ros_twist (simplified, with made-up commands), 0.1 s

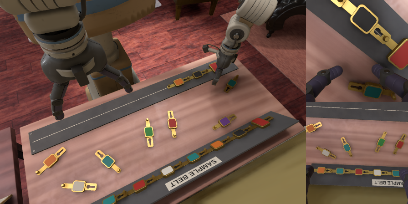R 399 -93 323, 0 0 -100, 0 100 0, 126, tips 0 -74 146, 0 74 147. L 317 374 54, 0 1 -100, -66 76 1, 44, tips 0 30 146, 0 -30 147. Base. Camera 624 -75 644, -45 23 -86, 44 90 1

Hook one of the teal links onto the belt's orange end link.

right_twist: {linear: {x: 0.000, y: 0.000, z: 0.000}, angular: {x: 0.00, y: 0.00, z: 0.00}}
right_gripper: {position: 0.126}
right_thumb: {thumb_x: 0.000, thumb_y: 0.000, thumb_z: 0.000}
right_index: {index_x: 0.000, index_y: 0.000, index_z: 0.000}
left_twist: {linear: {x: 0.056, y: 0.106, z: -0.005}, angular: {x: 0.00, y: 0.00, z: 1.76}}
left_gripper: {position: 0.043}
left_thumb: {thumb_x: 0.000, thumb_y: 0.000, thumb_z: 0.000}
left_index: {index_x: 0.000, index_y: 0.000, index_z: 0.000}
cmd_vel: {linear: {x: 0.000, y: 0.000}, angular: {z: 0.00}}
